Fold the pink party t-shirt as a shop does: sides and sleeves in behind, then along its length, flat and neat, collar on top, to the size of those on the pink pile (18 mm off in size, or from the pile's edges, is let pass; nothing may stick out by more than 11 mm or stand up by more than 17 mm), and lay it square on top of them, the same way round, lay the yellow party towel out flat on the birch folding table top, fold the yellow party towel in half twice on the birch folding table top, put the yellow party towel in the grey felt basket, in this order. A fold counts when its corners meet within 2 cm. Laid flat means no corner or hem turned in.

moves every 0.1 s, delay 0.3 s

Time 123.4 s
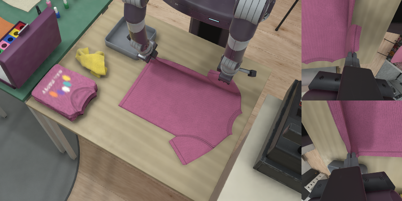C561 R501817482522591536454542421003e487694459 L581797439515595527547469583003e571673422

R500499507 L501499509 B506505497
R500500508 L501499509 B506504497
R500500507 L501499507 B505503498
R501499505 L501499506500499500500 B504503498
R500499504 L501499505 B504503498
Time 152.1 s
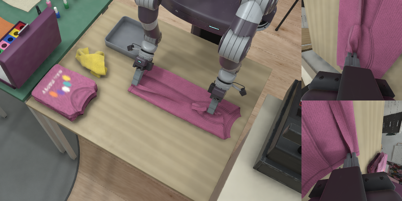C561 R481822447465571439465430438004e497712473 L564819410473584452541555573004e566708414

R500497499502500499500 L499492498502500500500
R499495497503500499500 L497484495503500499500
R497494495504500498500 L495479491503500498500
R497495496505500498500 L493478488503500498500
R496494494505500497500 L491479485504499498500
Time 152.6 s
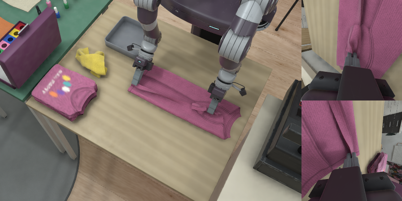C561 R481822447466571439465430438004e497712472 L564818410473584453541554573004e567706413

R496494493505500497500 L490481483504499498500
R495494492506501496500 L488483480505500497500
R496494492507501496500 L487485477507500496500
R495494491507500496500e493485489 L485488474508500496500e500484501
R495495491507500496500e494492492 L483490472509500495500e499482498
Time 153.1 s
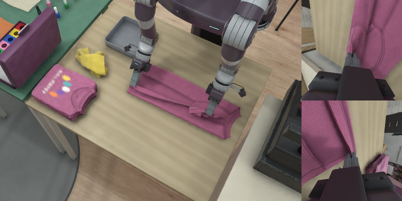C561 R479819444469578445462437432004e495705471 L560808403477588458543548577004e566690414

R495496492507500496500e494489494 L483493472509500495500e498490499
R496497493506500496500e497493498 L485497475508500496500e497497494
R497498494506500496500e496493495 L488501480507500496500e498502495
R497498494505500497500e497496497 L491503483506500497500e495507491
R499499498504500498500e497497497 L495503490503500498500e497505494
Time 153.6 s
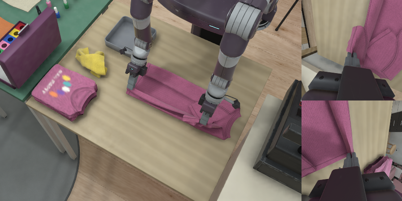C561 R476817439474586456458449425004e493698467 L552802389484594471546533583004e566679414

hold
L500500501
hold
hold
hold
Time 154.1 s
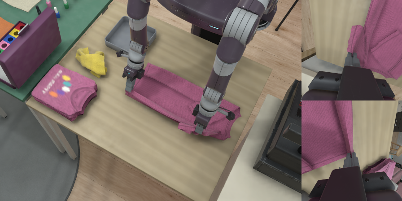C561 R475817436478590463456457422004e492695466 L548804381488597480547524585004e565681411

hold
hold
hold
hold
hold
hold
